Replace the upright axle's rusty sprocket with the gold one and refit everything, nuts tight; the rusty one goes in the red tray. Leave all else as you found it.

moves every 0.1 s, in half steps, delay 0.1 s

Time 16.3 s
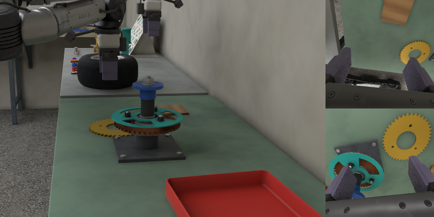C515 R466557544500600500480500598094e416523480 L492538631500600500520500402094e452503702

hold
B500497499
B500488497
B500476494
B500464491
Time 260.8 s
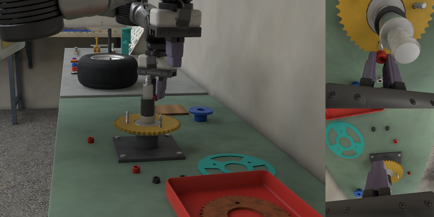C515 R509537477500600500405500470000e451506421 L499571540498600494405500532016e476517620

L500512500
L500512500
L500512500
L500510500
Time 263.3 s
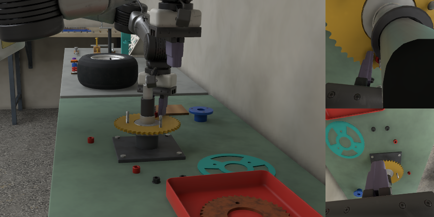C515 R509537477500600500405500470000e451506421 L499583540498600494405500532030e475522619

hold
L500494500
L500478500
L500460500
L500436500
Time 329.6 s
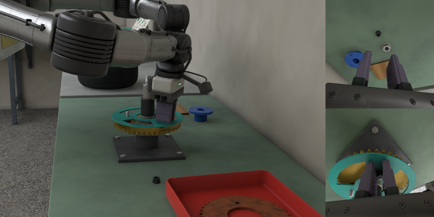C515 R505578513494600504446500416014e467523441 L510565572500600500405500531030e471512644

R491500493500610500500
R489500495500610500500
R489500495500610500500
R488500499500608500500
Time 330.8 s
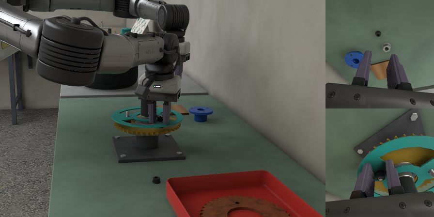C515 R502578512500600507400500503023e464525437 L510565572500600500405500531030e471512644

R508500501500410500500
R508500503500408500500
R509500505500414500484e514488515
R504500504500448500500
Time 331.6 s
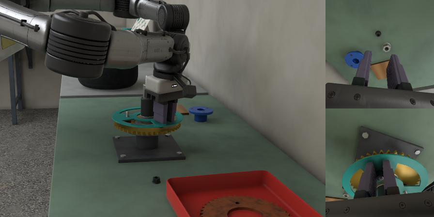C515 R505578513495600506425500434014e467523440 L510565572500600500405500531030e471512644

R498500500500506500500
R496500498500536500500
R494500497500570500500
R492500497500586500500
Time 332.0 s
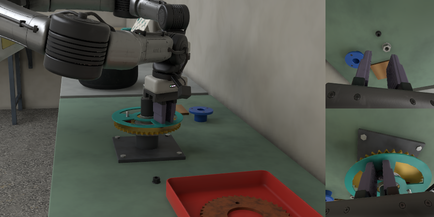C515 R504578512497600507410500456014e465524438 L510565572500600500405500531030e471512644

R492500497500582500500
R494500499500552500500
hold
hold
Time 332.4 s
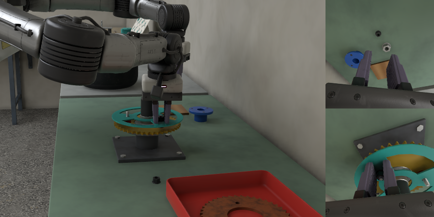C515 R503578512500600507400500493016e464525437 L510565572500600500405500531030e471512644

hold
R500500500500504502510
R500500500500502500508
R500500500500502500500
hold
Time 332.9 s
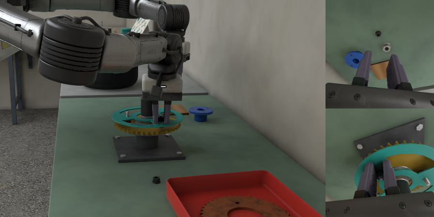C515 R503578512500600507400500493023e464525437 L510565572500600500405500531030e471512644

hold
hold
R500490500
R500470500
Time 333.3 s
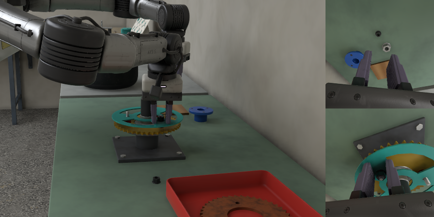C515 R503578512499600507400500494024e464525437 L510565572500600500405500531030e471512644

R499460488500506500507
R499466468500520500500
R496484444500536500500e470482461
R494510422500552500500
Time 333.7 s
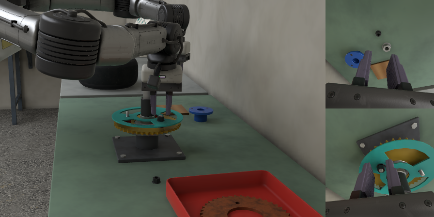C515 R503571507501600507400500505025e460521432 L510565572500600500405500531030e471512644

R492526406500560500500
R490530401500564500500
R492534402500564500500
R494540408500562500500
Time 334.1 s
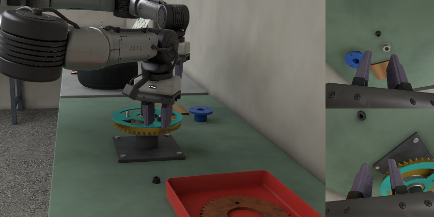C515 R501576487504600506413500549031e446522419 L510565572500600500405500531030e471512644

R494552426500550502500
R495570450500532500500
R498570476500516500500e492512497
R499550492e502510504
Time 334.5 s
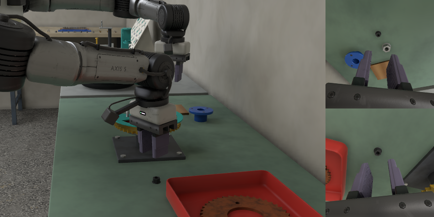C515 R499589472505600505433500574031e440524415 L510565572500600500405500531030e471512644

R502526500
R500512500
R500504500
hold
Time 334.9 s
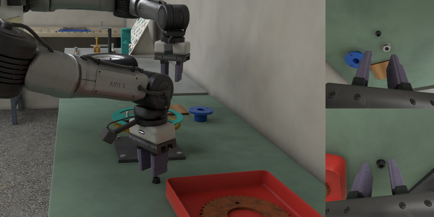C515 R499595472505600505434500575031e440526416 L510565572500600500405500531030e471512644

hold
R498514502
R498530502498502500500
R498532500
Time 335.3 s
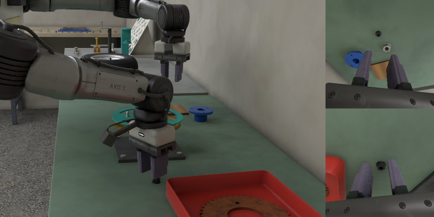C515 R499598472505600505434500575031e441527416 L510565572500600500405500531030e471512644

R500526500500502500477
R498516498
hold
hold
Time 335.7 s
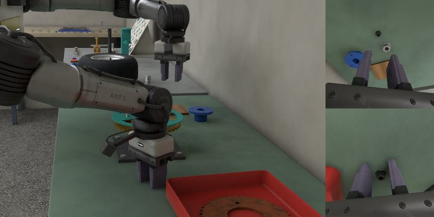C515 R499602472505600504435500576025e441528417 L510565572500600500405500531030e471512644

hold
hold
hold
hold
R502496500
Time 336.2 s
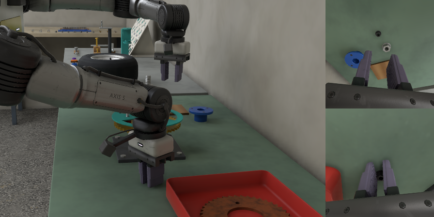C515 R499602472505600504435500576014e441528417 L510565572500600500405500531030e471512644

R502480500
R500460504500498500500
R494436517500494500500
R485418534500490500500
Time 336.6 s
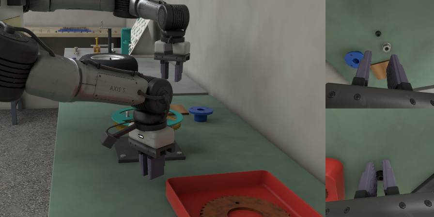C515 R499593474505600505433500575014e440526416 L510565572500600500405500531030e471512644

R476420559500482500500
R468432580500474500500e530484517
R463442592500470500500e543488530
R460446597500468502500e550492537
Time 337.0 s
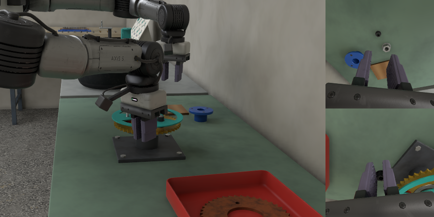C515 R492577490505600505421501562014e446522419 L510565572500600500405500531030e471512644

R460448597500468502500e555492543
R462448594500470500500
R467454586500472500500
R471464573500476500500
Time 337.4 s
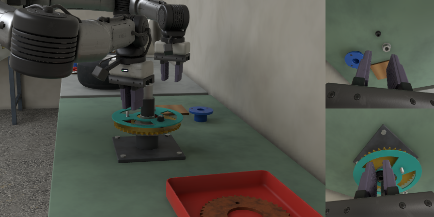C515 R484566510503600506409501542014e459520430 L510565572500600500405500531030e471512644

R477496553500482502500
R484524536502488502500
R490534519502494500500
R497528506
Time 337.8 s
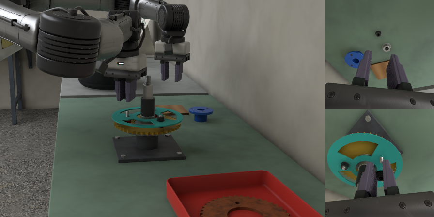C515 R480569519502600507405500532014e464523436 L510565572500600500405500531030e471512644

R500516500
R502506500
hold
hold
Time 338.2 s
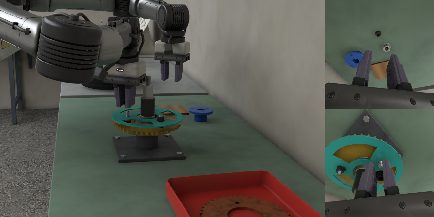C515 R480571519503600507405500532014e463524436 L510565572500600500405500531030e471512644

R500500500
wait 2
R500504498
R500508498
R500510498
R500510498
R500510500
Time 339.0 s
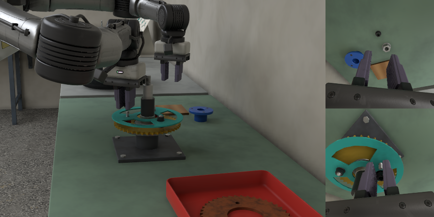C515 R480572519502600507405500532014e463525436 L510565572500600500405500531030e471512644

R500512500
R500512500
R498512500
R500512500
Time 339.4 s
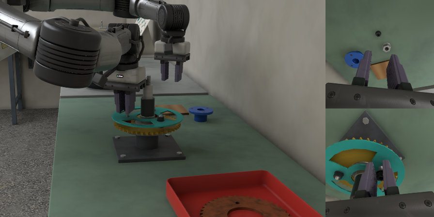C515 R480575519502600507405500533014e463526436 L510565572500600500405500531030e471512644

R500512500
R500510500
hold
hold
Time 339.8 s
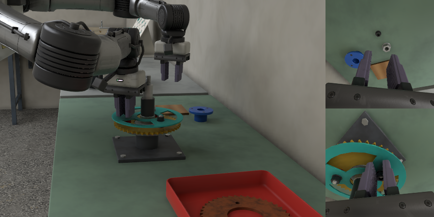C515 R480577519502600507405500533014e463528436 L510565572500600500405500531030e471512644

R496500502500546500500
R493500507500592500500e505508510
R493500509500608500500
R495500511500610502500
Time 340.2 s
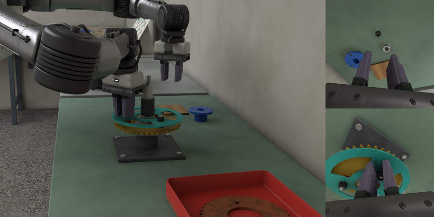C515 R479577520505600505429500570014e463529438 L509565572500600500405500531030e471512644

R497500512500610500500
R499500512500608500500
R501500512502610500500
R503500512502610500500e506522523
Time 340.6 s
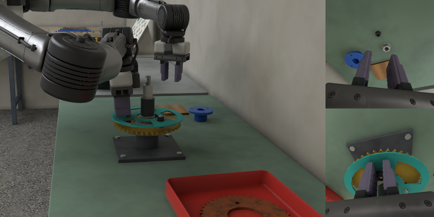C515 R478577522507600499504500600014e465535442 L509565572500600500405500531030e471512644

R505500512500610500500e508518523
R507500509500602500510e506518521
R505500506502564500509
hold
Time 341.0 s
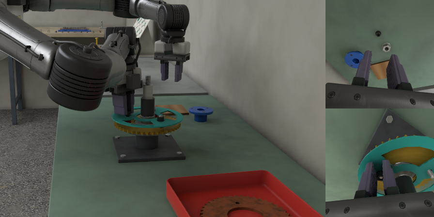C515 R479577524504600495573501569014e466539446 L510565572500600500405500531030e471512644

hold
hold
R500500500500500500500
R500500500500492500500
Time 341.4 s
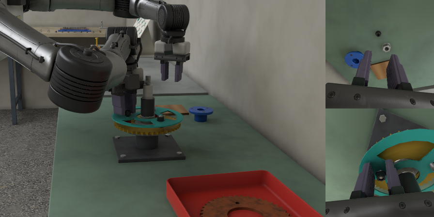C515 R479577524504600495575500566023e466539446 L510565572500600500405500531030e471512644

R498500496500454500500
R495500492500412500500
R495500488500394500500
R497500488500390500500
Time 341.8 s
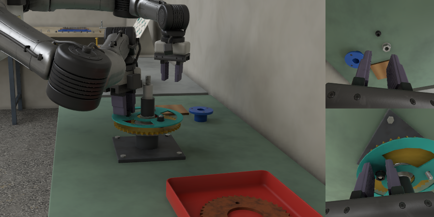C515 R479577523506600497539500592023e465536443 L510565572500600500405500531030e471512644

R501498490500390500500e496470476
R501500490500390500500e496470478
R505500489500390500500e494476481
R507500489500388500500e494476484
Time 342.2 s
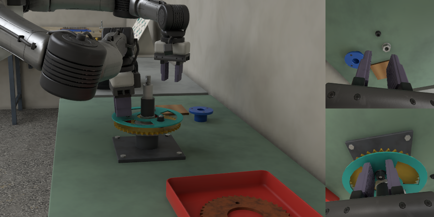C515 R479577521506600503458500591023e464530438 L510565572500600500405500531030e471512644

R507500493500388500500
R510500495500398498484
R506500495500438500500
R502498498500478500500
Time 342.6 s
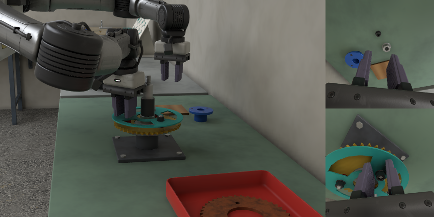C515 R480577519503600506407500536023e463527436 L510565572500600500405500531030e471512644

hold
hold
hold
R500500502500508500500
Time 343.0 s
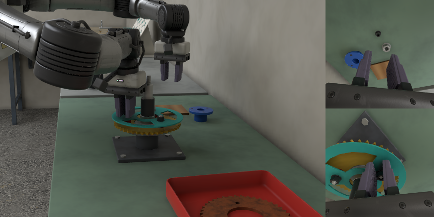C515 R480577519502600507405500532014e463527436 L510565572500600500405500531030e471512644

R496500502500548500500
R493500507500588500500
R493500509500606500500
R493500511500610500500e505520514
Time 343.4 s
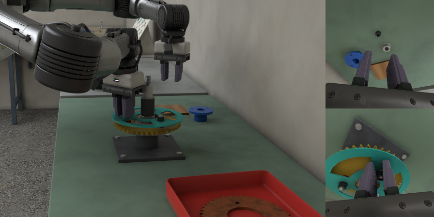C515 R479577520505600505429500570014e463530438 L510565572500600500405500531030e471512644

R495500511500610500500e508516517
R497500512500610500500e510518521
R501500512500608500500
R503500512500610500500
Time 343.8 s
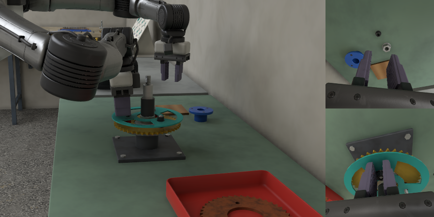C515 R478577522507600499505500600014e465534442 L510565572500600500405500531030e471512644

R505500512502610500500
R507500509502602500510
R505500506500564500509
hold
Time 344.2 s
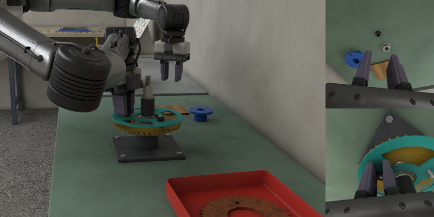C515 R479577524504600495573500569014e466540446 L510565572500600500405500531030e471512644

hold
hold
hold
R500500500500492500500
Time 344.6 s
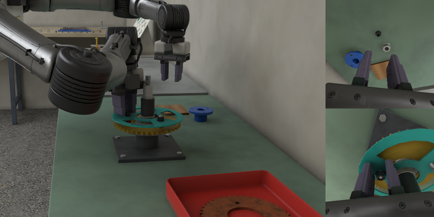C515 R479577524504600495575500566023e466540446 L510565572500600500405500531030e471512644

R498500496500454500500e501482490
R495500492500412500500
R495500488500394500500
R497500490500390500500
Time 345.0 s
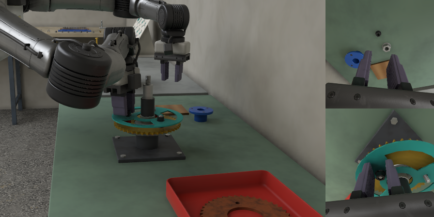C515 R479577523507600498529500596023e465536443 L510565572500600500405500531030e471512644

R499500490500390500500
R501498490500390500500e494472477
R503500490500392500500e494472479
R507500489500390500500
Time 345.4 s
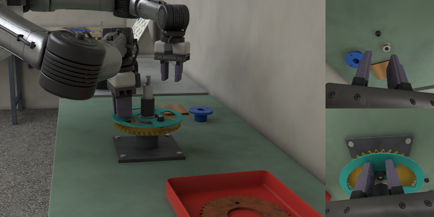C515 R479577521506600503449500586023e464530438 L510565572500600500405500531030e471512644

R509500493500390500500
R510500495500398500484
R506500495500436500500
hold
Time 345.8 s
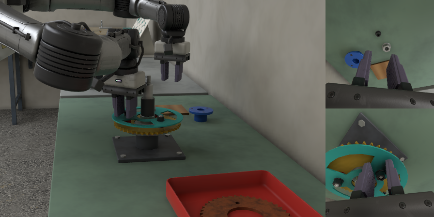C515 R480577519502600507406500533023e463527436 L510565572500600500405500531030e471512644

hold
hold
hold
hold
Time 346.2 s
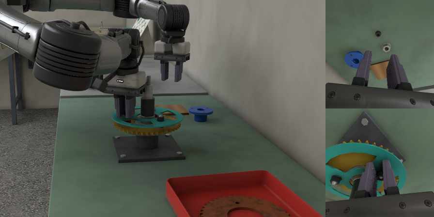C515 R480577519502600507405500532014e463527436 L510565572500600500405500531030e471512644

hold
R496500504500546500500
R493500507500592500500e503512508
R493500509500608500500e505514512
R493500511500610500500e505520514
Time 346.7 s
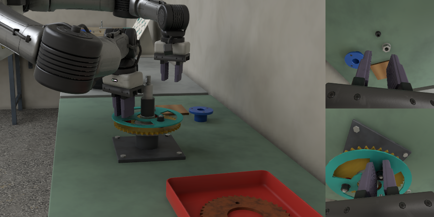C515 R479577520505600504436500577014e463529438 L510565572500600500405500531030e471512644

R495500513500612500500e508522519
R497500512500610500500e508524521
R501500512500610500500e508524523
R503500512502612500500e506524523
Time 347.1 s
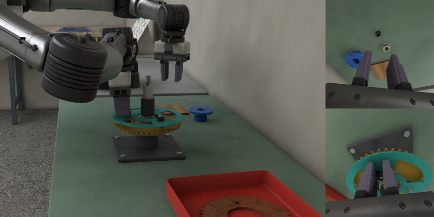C515 R478577522507600498514501599014e465534442 L510565572500600500405500531030e471512644

R505500512502610500500e506522523
R507500509500602500510
R505500506500564500509
hold
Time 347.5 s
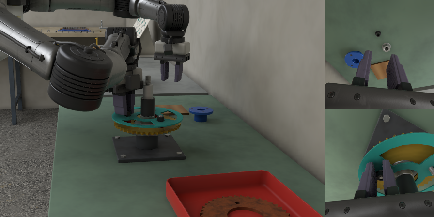C515 R479577524504600494574501567014e466539446 L510565572500600500405500531030e471512644

hold
hold
R500500500
R500500500500492500500
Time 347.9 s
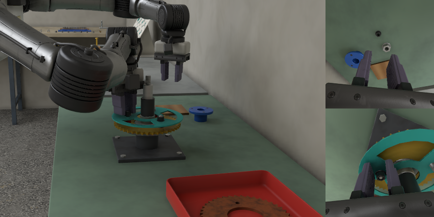C515 R479577524504600494575500566023e466539446 L510565572500600500405500531030e471512644

R498500496500454500500
R495500492500414500500
R495500488500394500500
R497500488500390500500e493472475
